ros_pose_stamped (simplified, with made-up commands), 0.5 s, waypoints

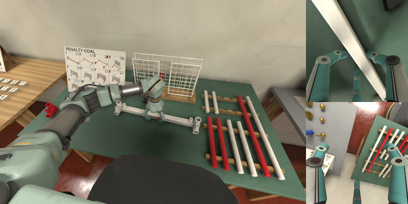R 487 -644 355, 0 0 -100, 21 98 0, 142, tips 0 -82 147, 71 41 147, -71 41 147. L 535 91 21, 2 -1 -100, 100 -6 2, 53, tips 0 35 147, 29 -17 147, -29 -17 147. Base. Head 12 47. Camera 105 14 612, 67 14 -73, 20 -98 0
right_pose: {position: {x: 0.4867, y: -0.6437, z: 0.3547}, orientation: {x: -0.104, y: -0.995, z: 0.002, w: 0.001}}
right_gripper: {position: 0.1421}
right_thumb: {thumb_x: 0.0000, thumb_y: -0.0818, thumb_z: 0.1467}
right_index: {index_x: 0.0707, index_y: 0.0408, index_z: 0.1467}
right_middle: {middle_x: -0.0707, middle_y: 0.0408, middle_z: 0.1467}
left_pose: {position: {x: 0.5354, y: 0.0906, z: 0.0211}, orientation: {x: 0.729, y: 0.685, z: 0.005, w: 0.012}}
left_gripper: {position: 0.0526}
left_thumb: {thumb_x: 0.0000, thumb_y: 0.0350, thumb_z: 0.1467}
left_index: {index_x: 0.0293, index_y: -0.0174, index_z: 0.1469}
left_middle: {middle_x: -0.0293, middle_y: -0.0171, middle_z: 0.1466}
base: {forward: 0.0000, left: 0.0000, turn_left: 0.000}
head: {pan: 0.201, tilt: 0.815}

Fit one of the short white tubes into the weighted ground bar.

right_pose: {position: {x: 0.4865, y: -0.6435, z: 0.3549}, orientation: {x: -0.104, y: -0.995, z: 0.002, w: 0.001}}
left_pose: {position: {x: 0.4855, y: 0.1811, z: 0.1854}, orientation: {x: 0.655, y: 0.755, z: 0.000, w: 0.008}}
left_thumb: {thumb_x: 0.0000, thumb_y: 0.0344, thumb_z: 0.1468}
left_index: {index_x: 0.0293, index_y: -0.0177, index_z: 0.1466}
left_middle: {middle_x: -0.0297, middle_y: -0.0172, middle_z: 0.1467}
base: {forward: 0.0000, left: -0.0001, turn_left: -0.001}
